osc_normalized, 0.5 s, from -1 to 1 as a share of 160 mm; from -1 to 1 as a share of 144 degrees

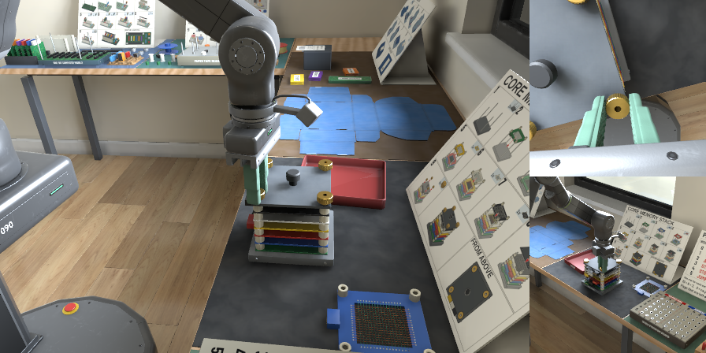R 606 29 880, 0 -1 -100, -6 -100 1, 23. Base. Camera 789 -516 1241, -26 83 -50, 96 27 -4

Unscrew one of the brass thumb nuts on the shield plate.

[-0.004, -0.001, 0.002, 0.000, 0.000, -0.389, 0.30, 0.000, 0.000, 0.000]
